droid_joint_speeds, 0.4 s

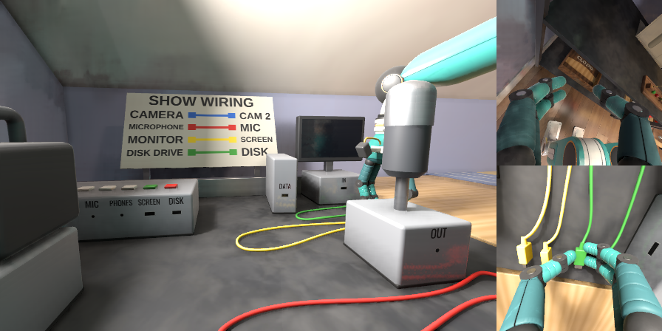R joints 113 99 -97 99 101 -69 17, 497 -445 798, 4 1 -100, 99 10 4, 10, tips 0 -13 143, 12 14 145, -12 14 145. L joints -24 27 -16 127 -6 -25 147, 237 236 547, 68 -18 -72, 23 -87 44, 40, tips 0 29 145, 12 -28 146, -12 -28 146. Torso joints 354. Base. Camera 178 -32 936, 93 -35 -12, -35 -94 0

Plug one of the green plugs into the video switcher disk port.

[0.03, 0.02, 0.02, 0.01, 0.01, -0.05, 0.00, 1.00, 0.000, 0.018, -0.014, 0.000, -0.015, -0.008, 0.000, -0.015, -0.009, 0.00, 0.00, 0.00, 0.00, 0.00, 0.00, 0.00, 0.68, 0.000, 0.000, 0.000, 0.000, 0.000, 0.000, 0.000, 0.000, 0.000, 0.000, 0.000, 0.000, 0.000]
